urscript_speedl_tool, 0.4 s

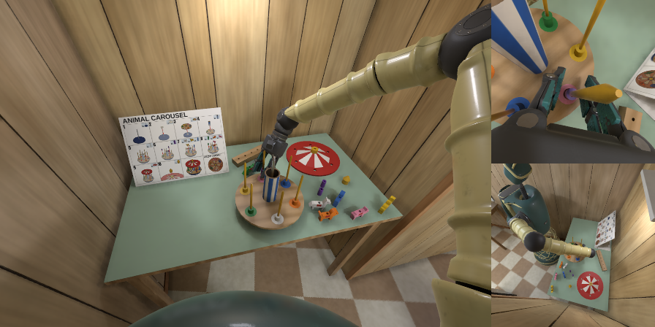R 66 572 570, -41 84 -37, -67 0 75, 38. Base. Head 3 43. Camera 674, 0 68 73, 100 0 0

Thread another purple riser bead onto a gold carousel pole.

speedl(in_tool([0.094, 0.000, -0.142, 0.00, 0.00, 0.00]), a=5)
rq_move(169)
set_base([0.000, 0.000, 0.000])
set_head([0.00, 0.00])
